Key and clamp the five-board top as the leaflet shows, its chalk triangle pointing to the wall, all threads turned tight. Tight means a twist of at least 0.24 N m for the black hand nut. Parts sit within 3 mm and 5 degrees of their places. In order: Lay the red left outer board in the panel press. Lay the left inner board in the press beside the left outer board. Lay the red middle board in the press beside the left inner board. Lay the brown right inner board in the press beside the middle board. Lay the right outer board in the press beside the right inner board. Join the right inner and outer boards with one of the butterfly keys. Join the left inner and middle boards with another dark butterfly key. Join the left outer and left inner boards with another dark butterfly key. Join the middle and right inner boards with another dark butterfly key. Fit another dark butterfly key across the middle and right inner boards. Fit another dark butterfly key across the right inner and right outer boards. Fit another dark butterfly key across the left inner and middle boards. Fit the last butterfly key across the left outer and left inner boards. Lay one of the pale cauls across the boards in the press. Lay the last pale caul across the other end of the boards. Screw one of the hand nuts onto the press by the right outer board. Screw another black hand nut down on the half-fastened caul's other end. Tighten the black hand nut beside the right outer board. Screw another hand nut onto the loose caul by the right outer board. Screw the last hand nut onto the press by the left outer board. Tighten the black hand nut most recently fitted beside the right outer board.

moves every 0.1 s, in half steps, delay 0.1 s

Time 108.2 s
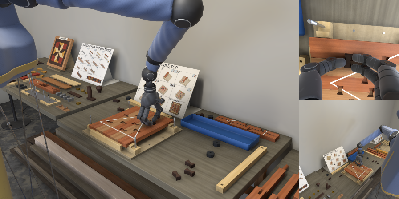C523 R498670580502600501432502427018t500478659i515519661m485518660e527523494

Rt500499500
Rm500501500
hold
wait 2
R494486502
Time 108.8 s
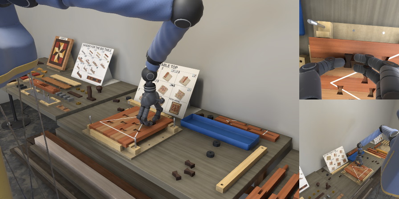C523 R498670580502600501432502427022t500477659i515522661m485522660e527523494

R490474508
R480466526
R467462546500498500500
R453464569
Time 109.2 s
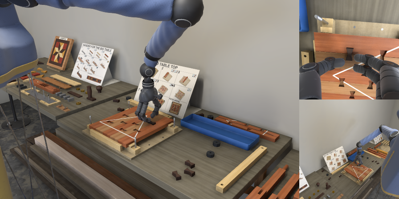C523 R494664586502600502433503426022t500477659i515522661m485522660e527524497

R443470583498496500500
R437474591e495534596
R435476593498496500500e493530598
R435480593e487530602
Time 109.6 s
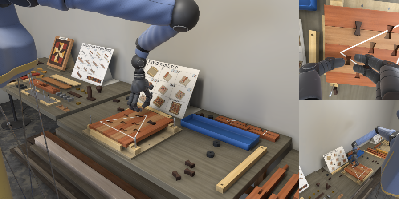C523 R482658605502600501435502424022t500477659i515522661m485522660e526531517

R435482593498496500500
R437486593500496500500
R437490591500496500500
R437502587500496500500e471514606
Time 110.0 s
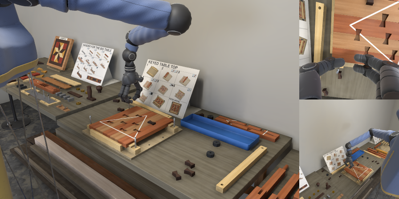C523 R468656626501600500437501423022t500477659i515522661m485522660e521537540

R439516587500496500500e468506610
R447536579e463522593
R451556569500498500500
R461564555
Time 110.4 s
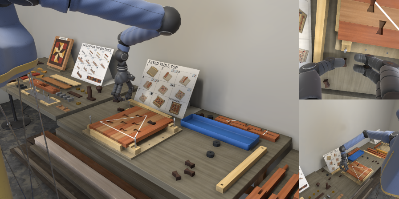C523 R456664644501600499438500421022t500477659i515522661m485522660e513542562

R467562544502498498500
R476546530
R484528516502498500500
R492512506
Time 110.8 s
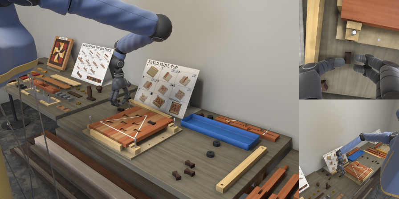C523 R451675652501600499440500420022t500477659i515522661m485522660e507549570

hold
hold
hold
R498512498500496500500
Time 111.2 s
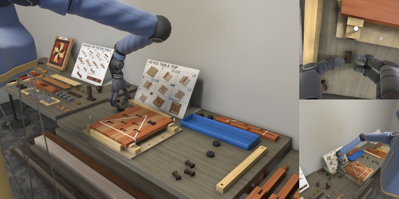C523 R451676652501600500440501420022t500477659i515522661m485522660e506549570

R498524498500494500500
R498526500
R498522500t500505500i500495500m500495500
R498512498i500494500
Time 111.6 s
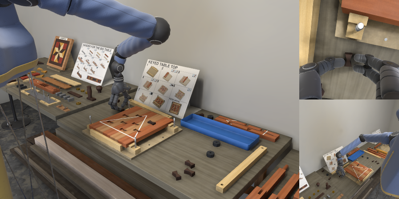C523 R451682653501600500442500419020t500478659i515521661m485521660e505552571

Rt500505500m500495500
Rt500504500i500495500m500495500
Rm500496500
Rt500501498i500497498m500498499
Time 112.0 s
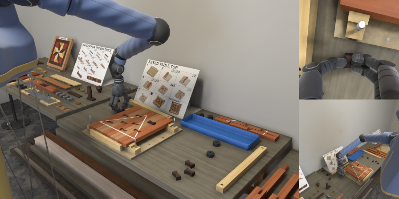C523 R451682652501600500442500419011t500482660i515516661m485515661e505553571

Rt500508493i500492494m500493495
Rt500515490i500487492m500488493
Rt500515490m500489494
Rt500515491i500488494
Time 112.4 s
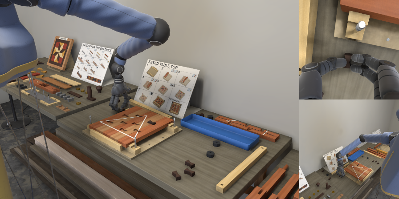C523 R451682652501600500442500419011t500482659i515515660m485515660e505553571

Rt500511493i500491496m500492496
hold
Rt500511494m500493497
R498496498t500510494i500492496
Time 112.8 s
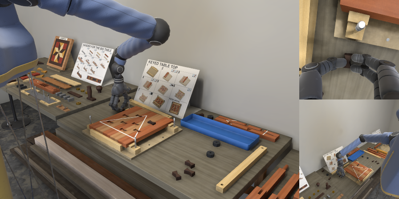C523 R451682652501600500442500419011t500482659i515515660m485515660e505553571

R498484496
R500466490m500494497
R502444472i500492497
R503428452500502500500t500509494e534460464
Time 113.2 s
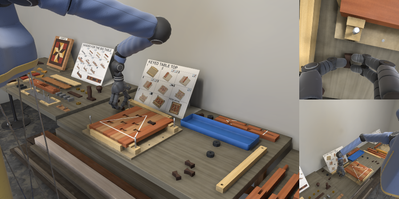C523 R451675649501600500442501419011t500482659i515515660m485515660e508549567

R509422430500504500500t500510494
R511424412500506500500i500491496m500493497
R515440400500506500500t500512493i500490495m500492496
R517462394498506500500
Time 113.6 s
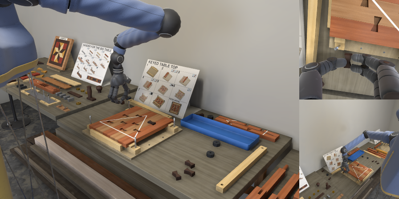C523 R454660631502600502439502421010t500482659i515515661m485515660e518540551

R516484386498508498500
R516500382500508498500t500511493i500491495e529478402
R516510378500506500500t500510494i500492496m500494497e525476396
R516512382500506500500t500508495i500493497m500495498
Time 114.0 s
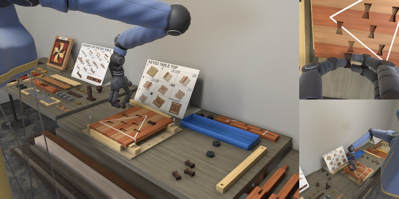C523 R459660605503600502434503425010t500482659i515515661m485515660e524535530

R515516394500506500500
R513520410500506500500
R507516438
R504514464498502500500
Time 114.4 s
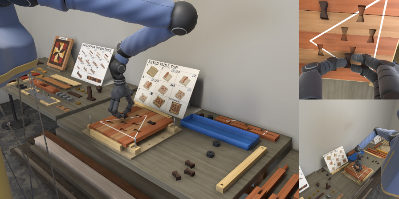C523 R462664585503600502432504427010t500482659i515515661m485515660e526532513

R500506486i500494497
hold
hold
hold
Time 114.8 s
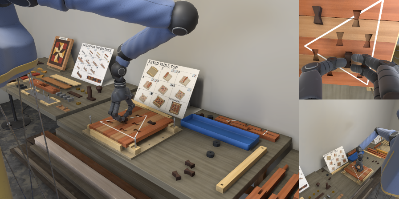C523 R462665584503600501431503427010t500482659i515515661m485515660e526532512

R498506498496496504500
R500516498492492508500
R500516500
R498512500
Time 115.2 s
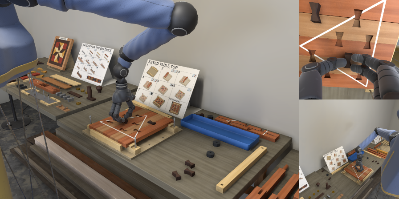C523 R462668583500600498434498425010t500482659i515515661m485515660e526533513

R496510500
R496510498i500492496m500494497
Rt500511494i500490496m500492496
Rt500512493i500489495
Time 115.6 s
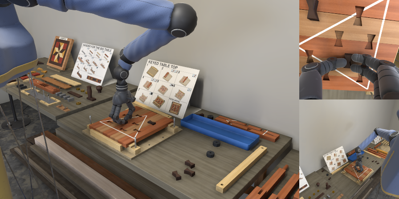C523 R462670584499600498434498425011t500482659i515515661m485515660e525534513

R498498498t500511493i500490495
Rt500512493
Rt500509495i500492496m500494497
Rt500503499i500497499m500498499
Rt500499500i500501500m500501500
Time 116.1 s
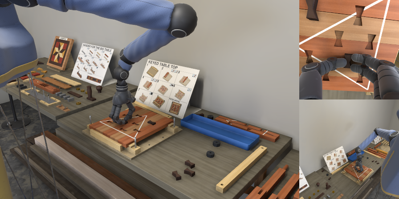C523 R462670584499600498434498425010t500482659i515515661m485515660e525534513

Rt500498500i500502500m500502500
Rt500496500i500504500m500504500
Rt500495500i500505500m500505500
Ri500505500m500506500
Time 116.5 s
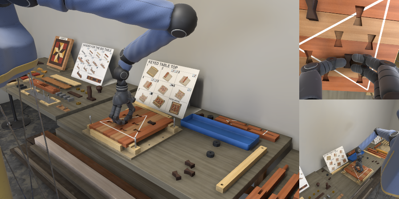C523 R462670584500600498434498425016t500479659i515518661m485517660e525534513

Rm500504500
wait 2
Ri500500499
Rt500501499
Rt500501500
hold
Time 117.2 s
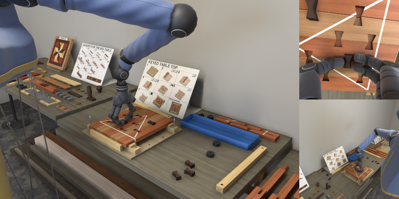C523 R462670584500600498434498425022t500477659i515521660m485522660e525534513

hold
R498486502
R496474510
R488464532500498500500
R483460558500494500500e497498552
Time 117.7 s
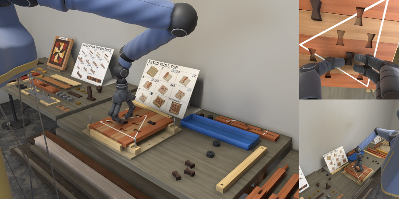C523 R461666587499600498434498425022t500477659i515522660m485522660e526534515

R479466582498492500500
R475472600500492498500
R473478608500492498500
R474482610500492500500
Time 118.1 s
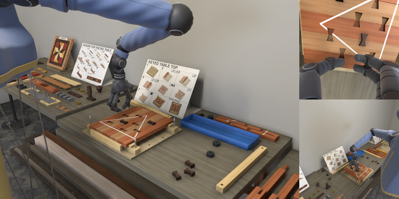C523 R457660608500600498439498421022t500477659i515522660m485522660e523536534

R474486610500492500500e473512598
R474492610502490498500e469510598
R473502608502490498500
R473510608502492498500
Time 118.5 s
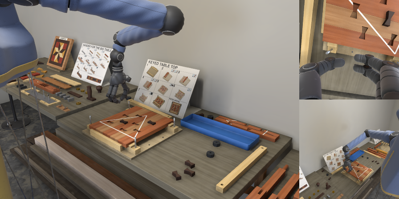C523 R452659633500600498445498417022t500477659i515522660m485522660e516540556

R474518610502492498500
R475524608502492498500
R475528606502492498500
R475530606504492498500e445518585
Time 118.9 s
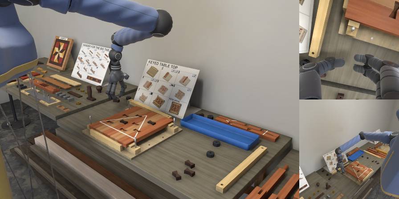C523 R446665658500600498450498413022t500477659i515522660m485522660e504545577

R475530604504492498500
R475532604504490498500
R477530594504492498500
R481526582504494498500
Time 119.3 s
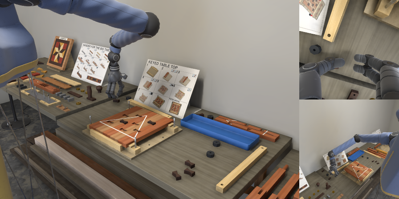C523 R441672681501600498456499410022t500477659i515522660m485522660e491549595

R487518560504496498500
R490510536504496498500
R494504516
hold
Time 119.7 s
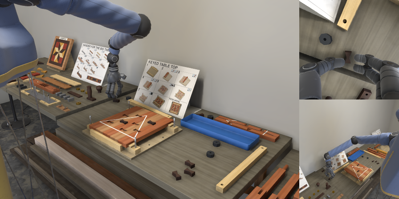C523 R439676691501600499459500409022t500477659i515522660m485522660e484550602

hold
hold
hold
R500510498
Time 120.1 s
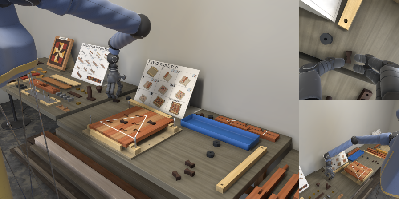C523 R439676691501600500459501409022t500477659i515522660m485522660e484550602

R500524498500502500500
R498526496
R498522496t500504500i500496500m500495500
R498512498t500505500i500495500
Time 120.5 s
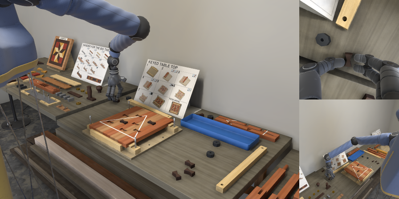C523 R440682691501600500458500409021t500478659i515521660m485521660e482553602

Ri500495500m500495500
Rt500504500i500495500m500494500
Rt500503500i500496500
Rt500500499i500499500m500499500
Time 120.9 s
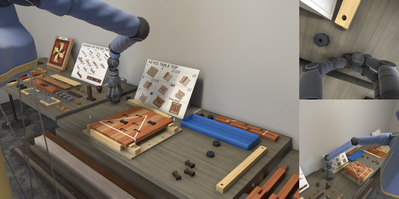C523 R440682691501600500458500409011t500482660i515516660m485515661e482554602

Rt500505496i500495497m500495497
Rt500512492i500490494m500490494
Rt500515490i500487493m500488493
Rt500514491i500489494m500490494
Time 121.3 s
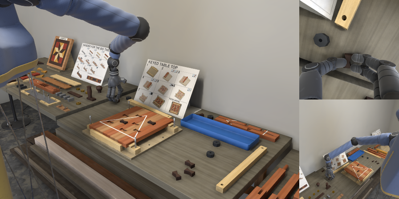C523 R440682691501600500458500409011t500482659i515516660m485514660e482554602

Rt500512493i500490495m500491495
Rt500511494i500491496m500492496
Rt500510494
R498496498i500492496
R498486494m500493496
R498474488t500509495m500493497
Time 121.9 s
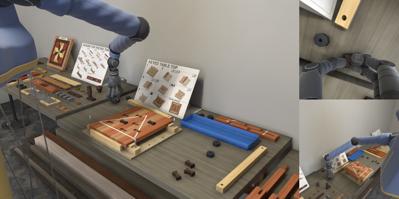C523 R440682690501600500458500409010t500482659i515516660m485514660e483553601

R500464470500502500500i500492497
R501458446500506500500
R501458420500508500500
R501462402500508500500t500510494i500492496m500493496e557484435
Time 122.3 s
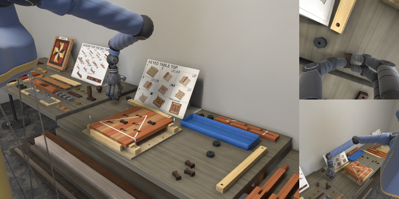C523 R440674682502600501455502411010t500482659i515515661m485514661e492550592

R503466392500510500500t500511493i500491495e557484431
R502470390498510500500m500492495
R500474388498510502500m500492496
R502474390498510502500
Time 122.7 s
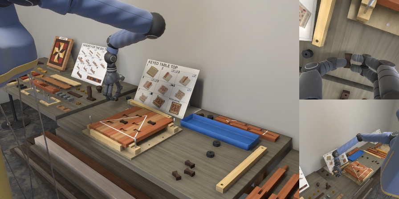C523 R441666655502600502448503415010t500482659i515515660m485514660e505547576

R502476388498510500500
R502478386498510500500
R502482386498510500500e537484423
R502484388498510500500e535482424
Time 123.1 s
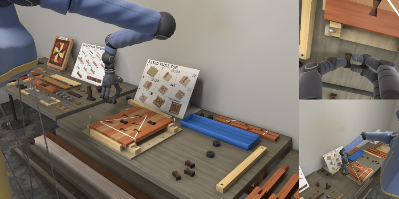C523 R442662633502600502442503418010t500482659i515515660m485514661e514544558

R500488386498510500500e531488420
R502494386498510500500e529488416
R502500386500510500500e525488414
R502506388500510500500t500509495i500493496m500494497
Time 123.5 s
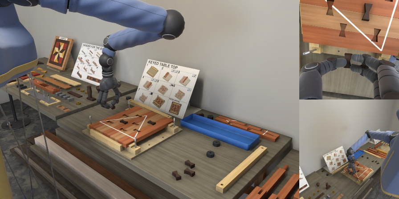C523 R443661605503600503435504424010t500482659i515515660m485514661e520541540

R503510402498508500500t500508496i500494497m500495498
R501514420498506500500
R499514448500506500500
R500512470
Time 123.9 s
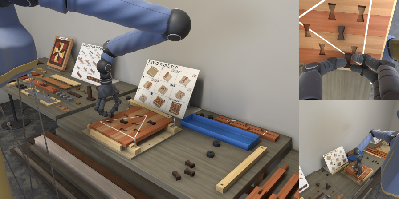C523 R444664588503600502432504427010t500482660i515515660m485514661e523541527

R498506486
hold
hold
hold
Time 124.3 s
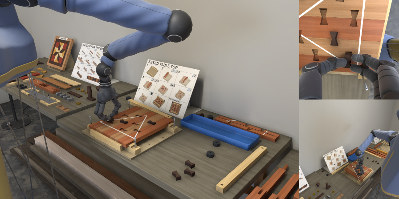C523 R444665586503600502431504428010t500482660i515515660m485514661e523541525

R498506498500496500500
R500516498500494500500
R500516498
R498512500
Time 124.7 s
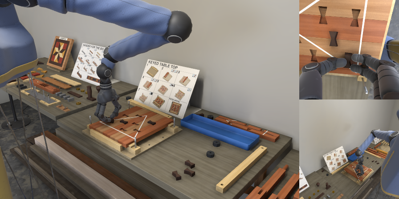C523 R444668585503600502433504426010t500482660i515515660m485514661e523542525

R496510500
R496508498t500507495
R498504498m500496498
hold
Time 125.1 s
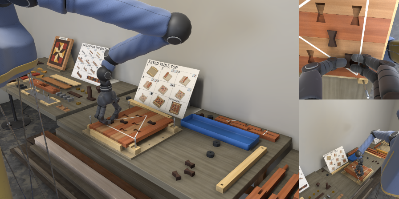C523 R444670585503600502433504426010t500482659i515515660m485514661e522543525

Rt500508495m500495497
Rt500509494i500493496m500494497
Rt500507496i500494497m500495498
Rt500502498i500498499m500498499
Rt500499500i500501500m500501500
Rt500498500i500502500m500503500
Rt500496500i500504500m500504500
Rt500495500i500505500m500505500
